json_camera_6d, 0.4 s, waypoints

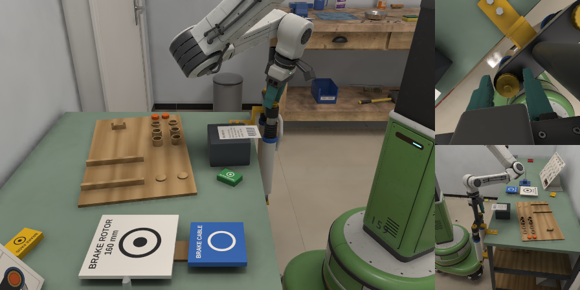R 168 -136 1148, -21 78 59, 54 -41 73, 41. Base. Camera 558, 0 -87 -49
{"arm": {"position": [0.168, -0.136, 1.148], "rotation": [-0.814, -0.473, 0.336, 0.543, -0.415, 0.730], "gripper": 0.041}, "base": [0.000, 0.000, 0.000]}

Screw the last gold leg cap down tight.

{"arm": {"position": [0.168, -0.136, 1.148], "rotation": [-0.816, -0.470, 0.336, 0.540, -0.412, 0.734], "gripper": 0.019}, "base": [0.000, 0.000, 0.000]}
